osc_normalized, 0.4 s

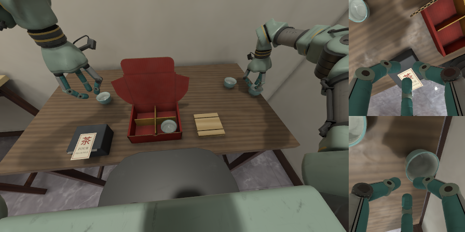R 582 -478 85, -13 -24 -96, -45 -85 27, 24, tips 0 -20 147, 17 10 146, -17 10 147. L 435 251 221, 0 0 -100, 0 -100 0, 23, tips 0 20 147, 17 -10 146, -17 -10 146. Base. Camera 100 -7 491, 60 -5 -80, -9 -100 0

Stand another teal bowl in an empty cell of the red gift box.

[-0.015, -0.039, -0.186, 0.000, 0.000, 0.000, 0.66, 0.000, 0.000, 0.000, 0.000, 0.000, 0.000, 0.000, 0.000, 0.000, 0.000, 0.000, 0.000, 0.000, 0.000, 0.000, 0.67, 0.000, 0.000, 0.000, 0.000, 0.000, 0.000, 0.000, 0.000, 0.000, 0.000, 0.000, 0.000]
